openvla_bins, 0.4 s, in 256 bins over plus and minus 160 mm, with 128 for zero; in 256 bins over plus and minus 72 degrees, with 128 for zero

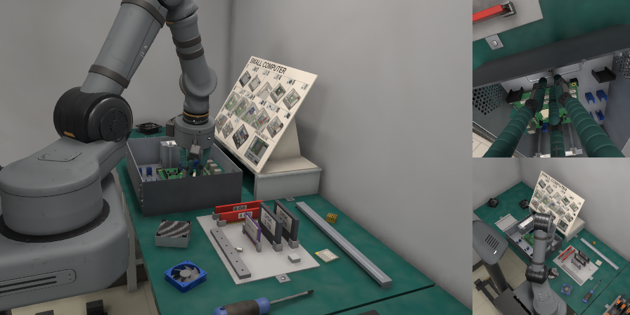R -122 75 1059, -11 85 52, -66 32 -68, 18. Base. Camera 491, 5 -93 -35

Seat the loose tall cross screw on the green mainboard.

127 144 132 128 128 127 37 128 128 128
